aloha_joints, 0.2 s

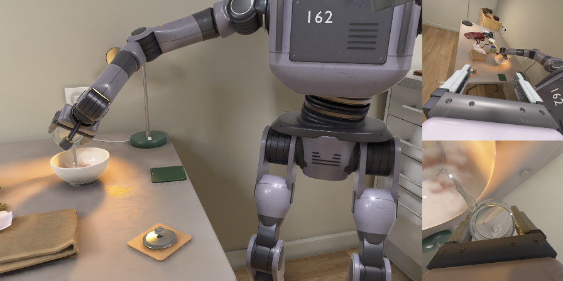R joints 30 73 -52 79 -149 101 -16, 296 -691 110, -39 -74 -55, 55 -66 51, 79. L joints 54 28 -21 127 -92 76 10, 373 44 456, 21 -92 -33, -95 -27 16, 94. Torso joints 383. Camera 1114 8 441, -89 -30 -34, -32 95 -1
[0.947, 0.490, -0.359, 2.213, -1.603, 1.332, 0.178, 1.00, 0.520, 1.267, -0.902, 1.378, -2.602, 1.757, -0.285, 0.84, 0.383]

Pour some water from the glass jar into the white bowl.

[0.945, 0.491, -0.357, 2.214, -1.602, 1.331, 0.177, 1.00, 0.527, 1.255, -0.913, 1.373, -2.631, 1.779, -0.287, 0.73, 0.383]
